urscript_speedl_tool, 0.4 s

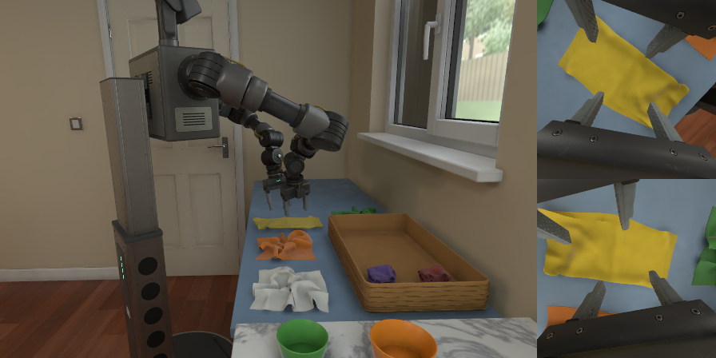R 104 423 1273, 6 97 22, 90 -15 41, 76. L 42 422 1346, 15 98 -16, -90 7 -42, 76. Base. Camera 1299, 0 22 98, 100 2 0

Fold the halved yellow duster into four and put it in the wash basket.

speedl(in_tool([0.027, -0.040, -0.002, 0.08, 0.02, 0.65]), a=5) # right
rq_move(79) # right
speedl(in_tool([-0.023, -0.055, -0.001, -0.23, 0.03, 0.60]), a=5) # left
rq_move(78) # left
set_base([0.000, 0.000, 0.000])
